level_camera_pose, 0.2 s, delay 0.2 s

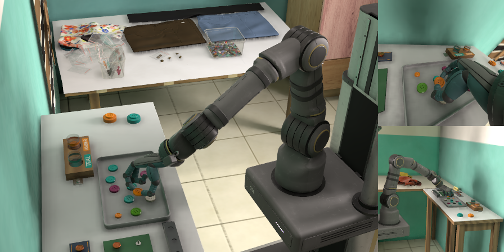R -116 815 908, -26 89 -38, -82 1 57, 11, tips 14 22 91, 15 55 92, 5 37 57. Base. Camera 847, 0 57 82, 100 0 0
R471704477474589462418501557011t500500500i500500500m500500500 B500500500

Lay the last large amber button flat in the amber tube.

R452700496474589462418501557007t500502499i501497499m500500499
